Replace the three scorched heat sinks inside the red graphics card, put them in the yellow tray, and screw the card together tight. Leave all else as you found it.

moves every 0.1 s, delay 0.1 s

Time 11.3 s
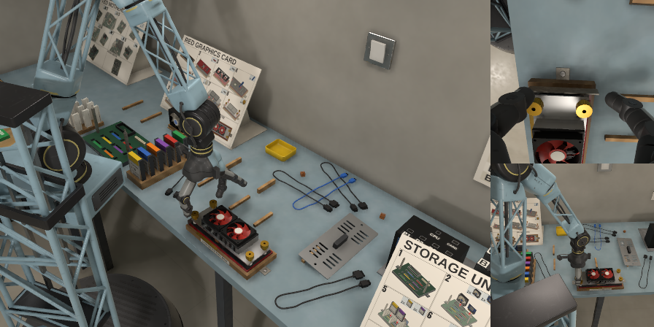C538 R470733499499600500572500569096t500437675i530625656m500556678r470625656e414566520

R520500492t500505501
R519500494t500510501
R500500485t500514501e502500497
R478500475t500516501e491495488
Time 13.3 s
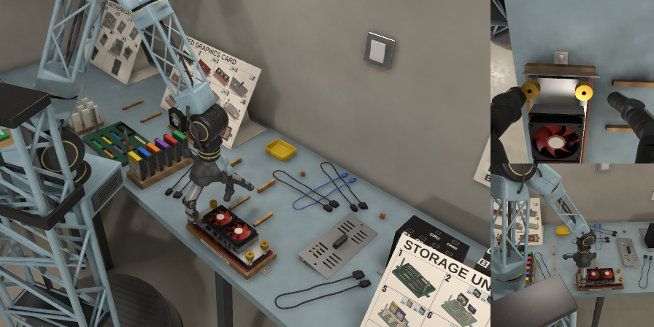C538 R476733496499600501572500570105t500429675i530625656m500558678r470625656e418567521

R475500482e489493486
R486499499t500501500e491496496
R490500511t500497500e491497502
R484500512t500496500e489496501
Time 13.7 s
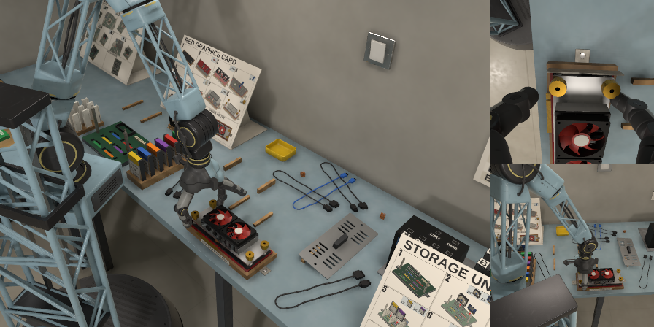C538 R469733491500600501572499569096t500443676i530625656m500562678r470625656e414565517

R477500506m500494500e486495497
R479500503m500489501e487495496
R501500515m500486501e498501506
R525500528m500486501
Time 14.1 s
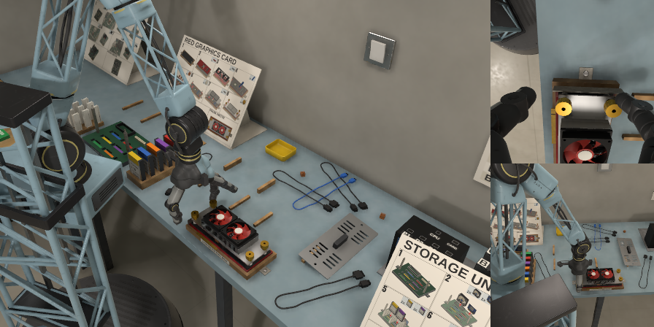C538 R462733494500600501572499570100t500440676i530625656m500563678r470625656e410563517

R528501520m500495500
R516500502m500502500
R510499490m500504500
R514500489
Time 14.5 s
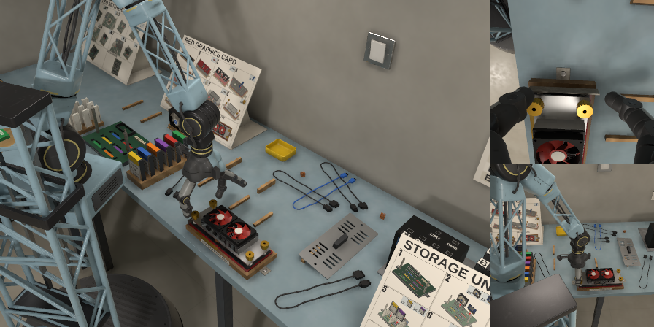C538 R470734500499600500572500570094t500437676i530625656m500555678r470625656e413566521

R521500492t500505500m500502500
R521499494t500510501
R502499486t500514501
R481499477t500517502
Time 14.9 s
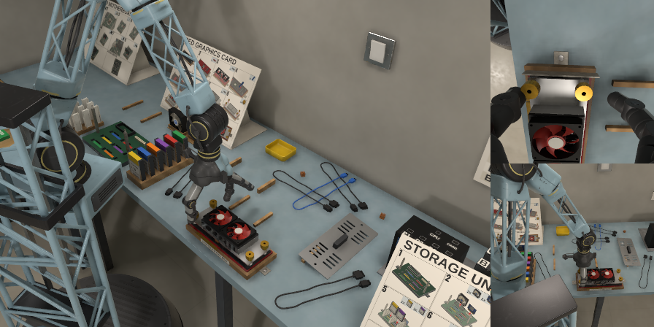C538 R476734496499600501572500569106t500429675i530625656m500558678r470625656e418567521

R479499481t500511501
R492500492t500501500
Rt500497500
R500500500t500496500
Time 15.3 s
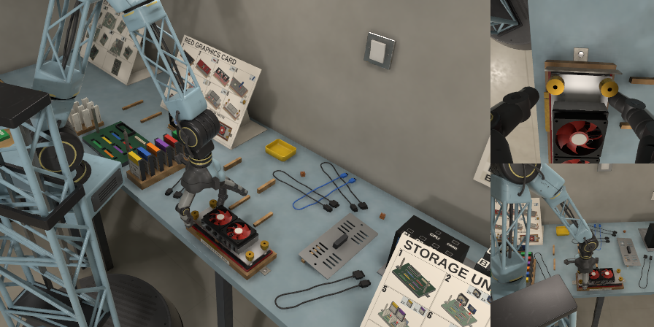C538 R471733489500600501571499570092t500444676i530625656m500559678r470625656e416565516

hold
hold
R496500503
R492500505
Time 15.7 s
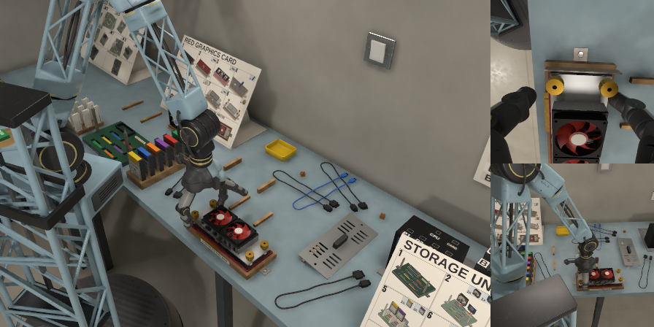C538 R471733489500600501571500570095t500440676i530625656m500559678r470625656e416566516

R489500508
R485500510
R481500508m500494500
R482500505m500490501
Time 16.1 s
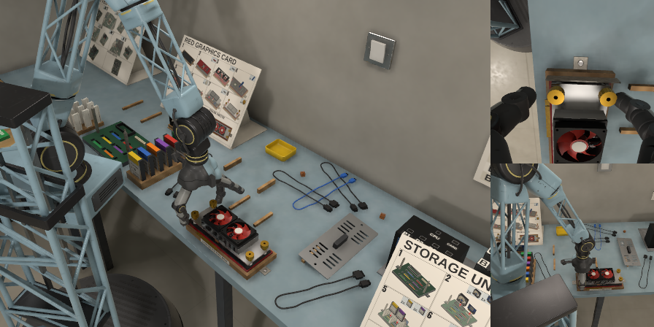C538 R467733492500600501572499569102t500440676i530625656m500566678r470625656e412564516

R501500515m500488501
R521500526m500487501
R523501519m500495500
R514500500m500502500
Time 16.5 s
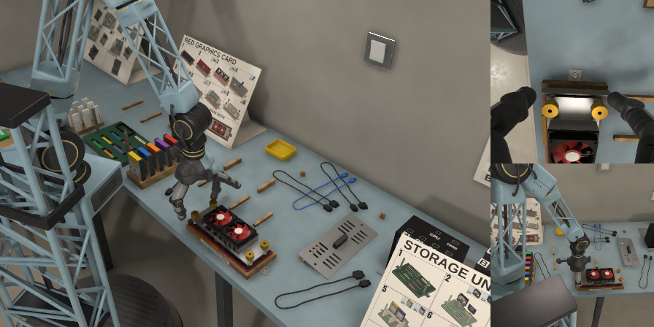C538 R469733501500600500572500570091t500440676i530625656m500555678r470625656e413565520

R510499489
R515500488
R520500492t500505500m500502500
R520499494t500509500e511505506
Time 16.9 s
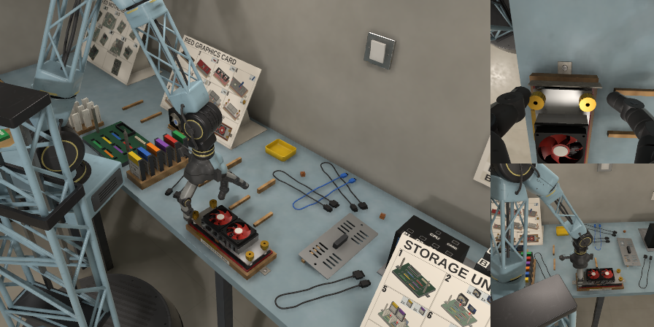C538 R473734497499600501572500569104t500431675i530625656m500557678r470625656e417567520

R501499485t500513501e502500497
R478500477t500515501e492494485
R475500483t500509500e489493486
R486500499t500501500e491496496
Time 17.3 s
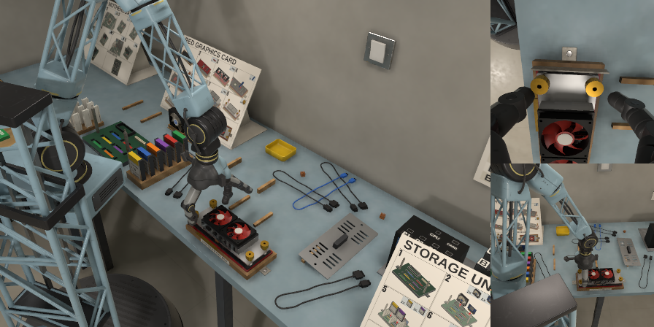C538 R471733490500600501572499570094t500442676i530625656m500559678r470625656e415565516

R491500510t500497500e492498502
R486500511m500496500e490497502
R481500507e488496499
R482500505m500490500e488496497
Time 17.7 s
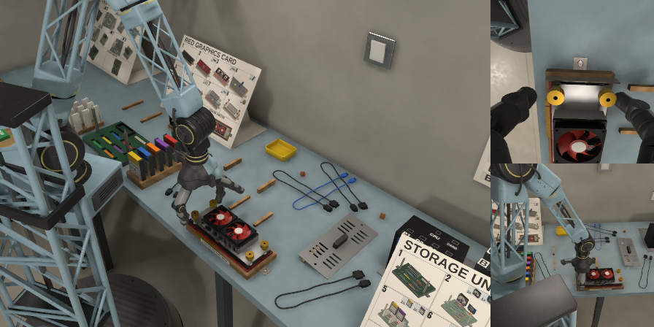C538 R466733493500600501572499570102t500440676i530625656m500566678r470625656e411564517

R501500515t500499500m500488500
R521500526m500488500
R524501518m500496500
R514500501m500502500
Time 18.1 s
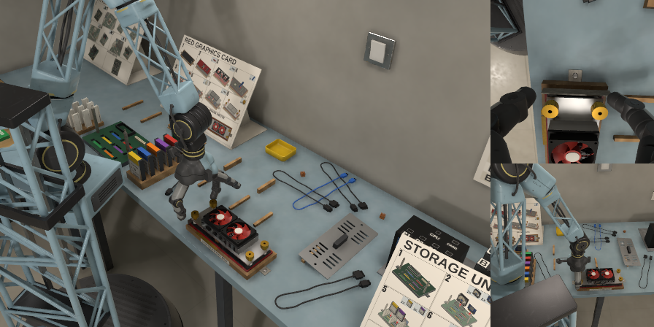C538 R467733499500600501572500570092t500440676i530625656m500556678r470625656e411565519

R510499489m500504500
R515499488
R520500492t500505500
R520500494t500509501
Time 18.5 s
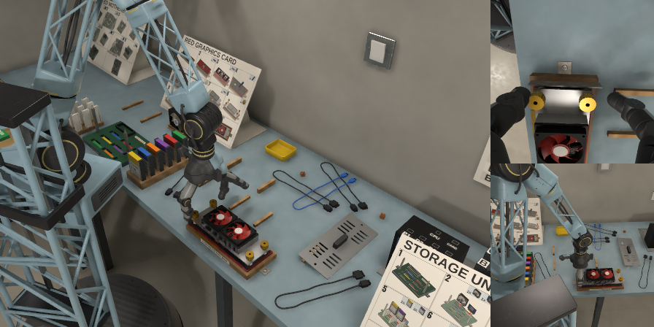C538 R472734497499600501572500569103t500432675i530625656m500558678r470625656e415566520

R501499485t500514501
R479499476t500515501
R475499483
R486500499t500500501
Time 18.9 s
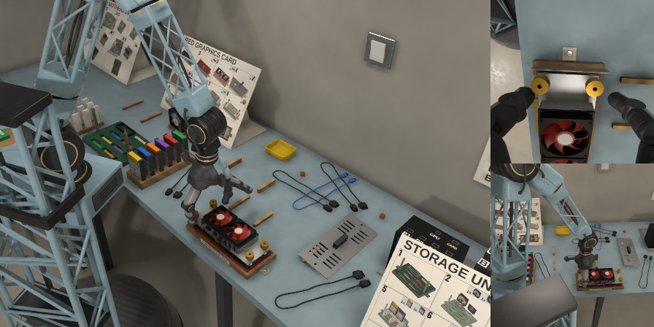C538 R472733491500600501571500570094t500441676i530625656m500558678r470625656e417566517

R490501510t500497500
R486500511m500497501
R481500507m500494501
R482500505t500499500m500490501
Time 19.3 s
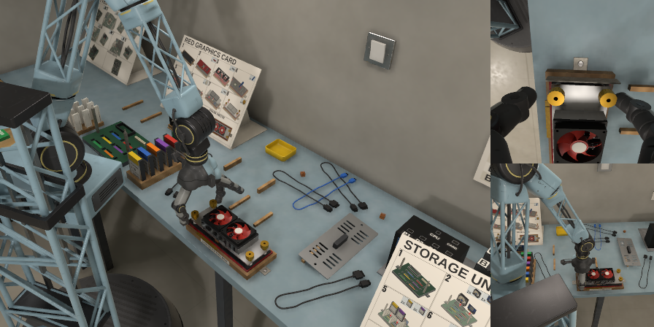C538 R467733493500600501572499569102t500440676i530625656m500566677r470625656e412564516

R501500516m500487501
R522500526m500487501
R524501518m500496500
R513500500m500502500
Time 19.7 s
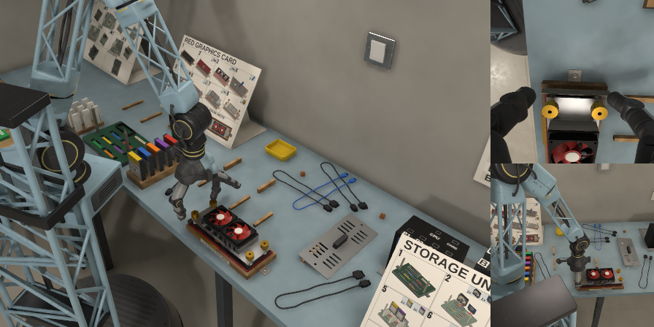C538 R468733499500600501572500570092t500440676i530625656m500555678r470625656e411564519

R510499489m500504500
R515500489
R521500493t500505500
R520499495t500509501
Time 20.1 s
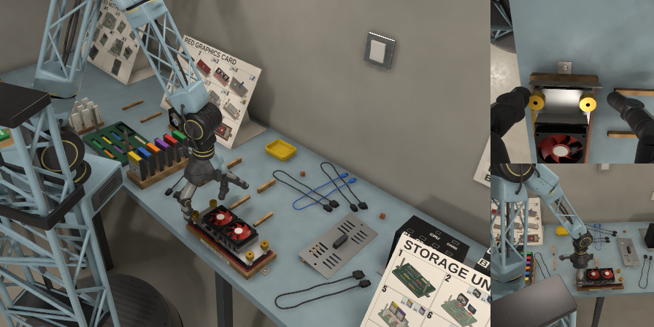C538 R473734497499600501572500569104t500430675i530625656m500558678r470625656e417567520

R502499486t500514501e502500498
R481499477t500516501e493495489
R479499481e492495489
R492500492t500501500e496498495
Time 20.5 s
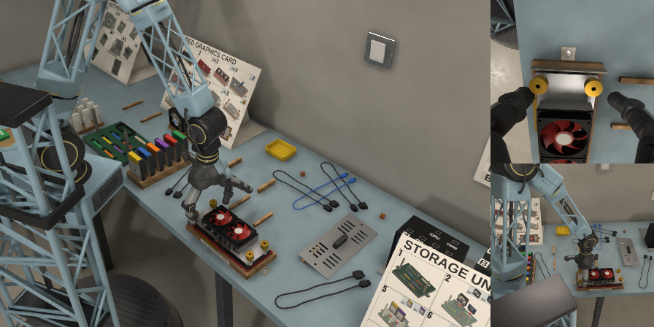C538 R471733490500600501572499570093t500442676i530625656m500558678r470625656e416566517

Rt500497500
hold
hold
hold
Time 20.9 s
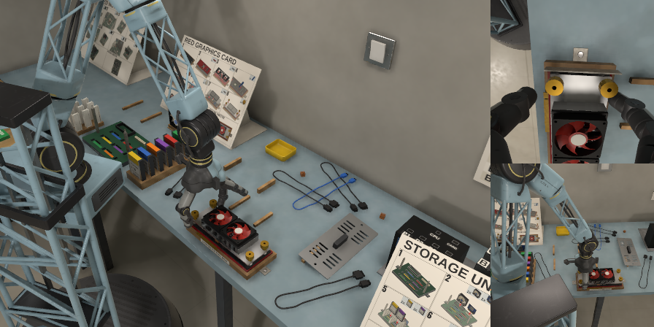C538 R471733489500600501571500570095t500441676i530625656m500559678r470625656e416566517

R496500502t500499500
R491500504
R487500508
R483500510
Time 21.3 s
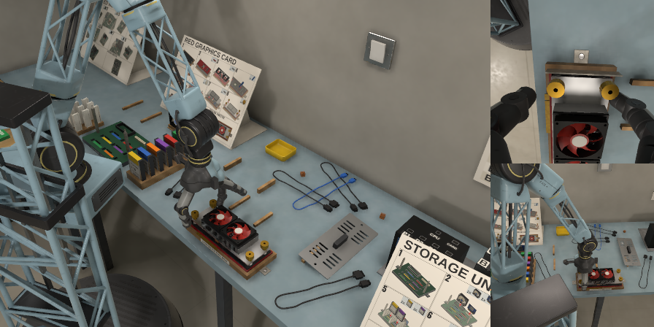C538 R469733490500600501572499569100t500440676i530625656m500563678r470625656e414565516

R477500506m500492500
R478500502m500488500
R501500514m500485501
R526500528m500486500
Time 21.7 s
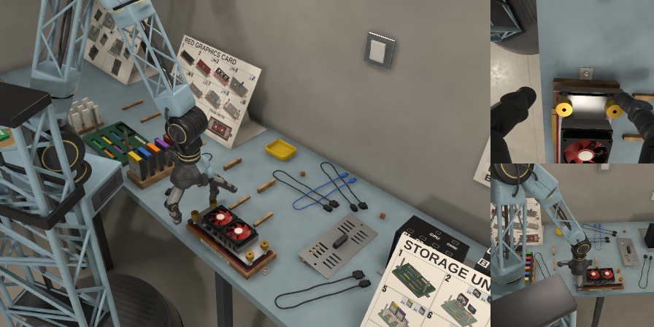C538 R462733493500600501571499570099t500440676i530625656m500562678r470625656e409563516

R528501522m500495500
R516500502m500502500
R510499489m500504501
R515499488m500504500
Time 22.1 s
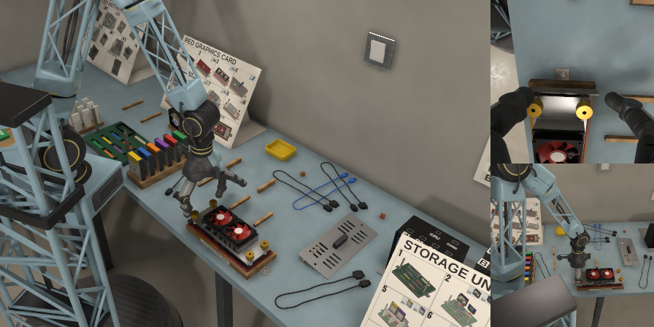C538 R470733499499600500572500569096t500436676i530625656m500555678r470625656e414566520

R520499492t500505500
R520499494t500510501
R500500484t500514501
R478500475t500516501
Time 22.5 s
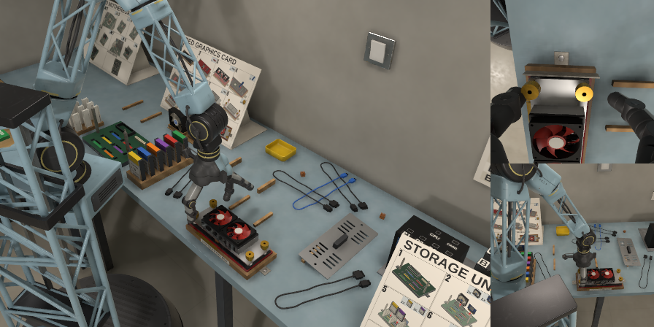C538 R477733495500600501572500570104t500431675i530625656m500558678r470625656e418567519

R474499482
R486500498t500501500
R489501510t500497500
R483500511m500495501
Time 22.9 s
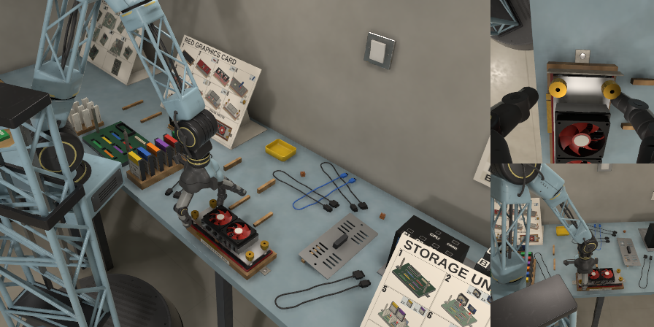C538 R470733490500600501572499570096t500443676i530625656m500563678r470625656e414565515

R477500505t500497500m500492501
R479500502m500487501
R501500515t500499500m500484501
R526500529m500484501e512507524
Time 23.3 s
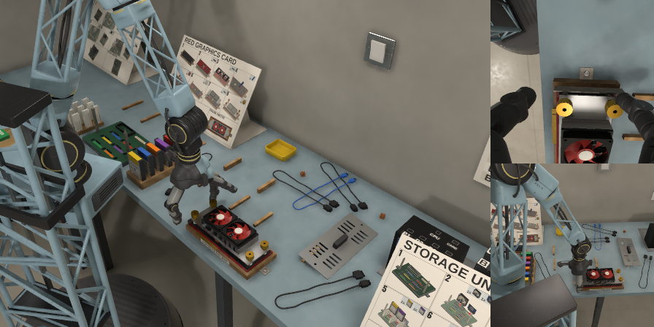C538 R462733493500600501572499570099t500440676i530625656m500562678r470625656e409563515

R529501521m500495500e515508522
R516500502m500503500e510505508
R510499489m500505500e508503498
R515499489e510503497
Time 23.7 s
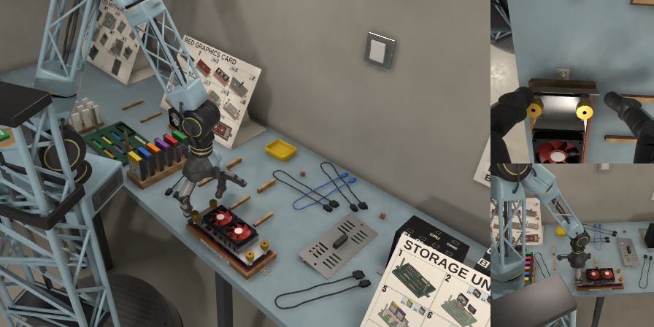C538 R470733499499600500572500570095t500437676i530625656m500555678r470625656e414566521

R521500493m500502500e512504500
R520500494t500510501e512504500
R500500484t500515502m500501500
R477499474t500517502
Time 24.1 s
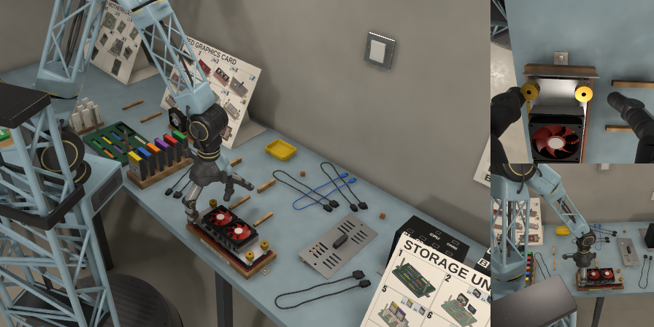C538 R477734495500600500572500570104t500431675i530625656m500558678r470625656e418567520

R474499482t500509501
R486500498t500500499
R489501510499500501500t500497500
R483500511m500495500
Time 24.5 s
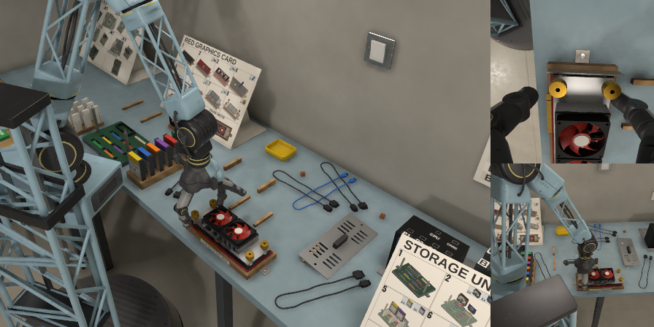C538 R469734490500600501572499569098t500442676i530625656m500563678r470625656e414565516

R477500506t500498500m500492500
R479500502m500487501
R501500515m500483501
R526500529m500484501
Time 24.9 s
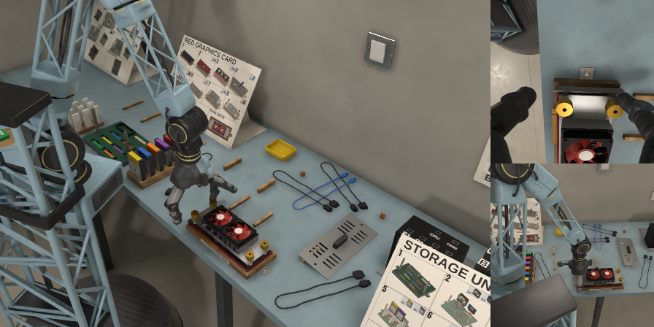C538 R462733493500600500572500570104t500440676i530625656m500567677r470625656e409563515

R529501522m500494500
R516500502m500502500
R510499489m500505500
R515499489m500505500
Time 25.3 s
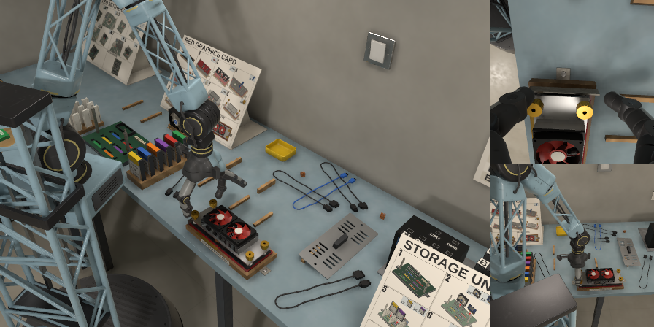C538 R470734500499600500572501570093t500437676i530625656m500554678r470625656e414566521

R521500492t500505500
R520499494t500510501
R502499486t500514501
R481500478t500516501
